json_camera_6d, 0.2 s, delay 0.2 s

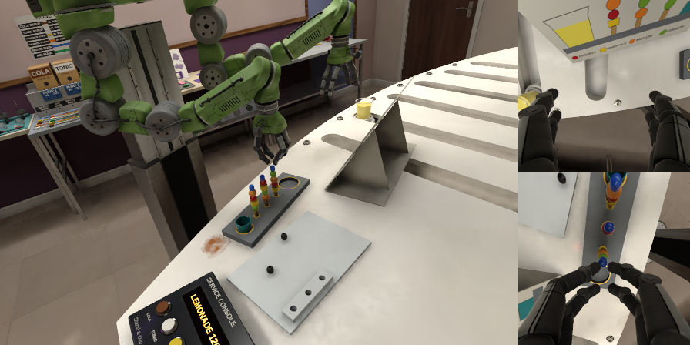R 46 -46 907, 13 84 53, -90 -12 41, 9, tips 18 -12 147, 18 13 147, -18 14 147, -18 -13 147. L 304 -317 1103, 14 84 52, -78 42 -47, 126, tips 18 74 147, 18 -74 147, -18 -74 147, -18 74 147. Base. Camera 595, -14 -84 -52
{"right": {"position": [0.046, -0.046, 0.907], "rotation": [-0.411, 0.529, -0.743, -0.902, -0.119, 0.414], "gripper": 0.009, "thumb": [0.018, -0.012, 0.147], "index": [0.018, 0.013, 0.147], "middle": [-0.018, 0.014, 0.147], "ring": [-0.018, -0.013, 0.147]}, "left": {"position": [0.304, -0.317, 1.103], "rotation": [0.611, 0.344, -0.713, -0.779, 0.419, -0.466], "gripper": 0.126, "thumb": [0.018, 0.074, 0.147], "index": [0.018, -0.074, 0.147], "middle": [-0.018, -0.074, 0.147], "ring": [-0.018, 0.074, 0.147]}, "base": [0.000, 0.000, 0.000]}

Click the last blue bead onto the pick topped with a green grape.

{"right": {"position": [0.047, -0.044, 0.908], "rotation": [-0.410, 0.529, -0.743, -0.902, -0.118, 0.414], "gripper": 0.000, "thumb": [0.018, -0.004, 0.147], "index": [0.018, 0.005, 0.147], "middle": [-0.018, 0.005, 0.147], "ring": [-0.018, -0.006, 0.147]}, "left": {"position": [0.304, -0.317, 1.103], "rotation": [0.611, 0.344, -0.713, -0.779, 0.420, -0.465], "gripper": 0.126, "thumb": [0.018, 0.074, 0.147], "index": [0.018, -0.074, 0.147], "middle": [-0.018, -0.074, 0.147], "ring": [-0.018, 0.074, 0.147]}, "base": [0.000, 0.000, 0.000]}
